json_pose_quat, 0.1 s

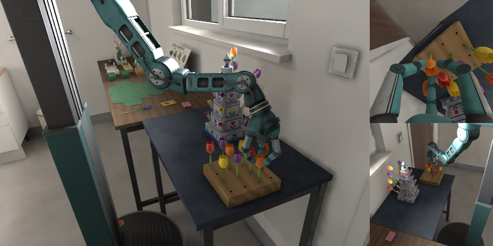R 484 -320 144, 0 0 -100, -46 89 0, 26, tips 0 -22 153, 19 11 153, -18 10 153. Base. Camera 138 -882 608, 18 87 -46, 97 -23 -7
{"arm": {"position": [0.484, -0.320, 0.144], "rotation": [0.002, 0.239, -0.971, -0.001], "gripper": 0.026, "thumb": [0.000, -0.022, 0.153], "index": [0.019, 0.011, 0.153], "middle": [-0.018, 0.010, 0.153]}, "base": [0.000, 0.000, 0.000]}

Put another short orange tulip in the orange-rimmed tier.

{"arm": {"position": [0.484, -0.320, 0.155], "gripper": 0.010, "thumb": [0.000, -0.018, 0.152], "index": [0.016, 0.009, 0.152], "middle": [-0.015, 0.008, 0.152]}}
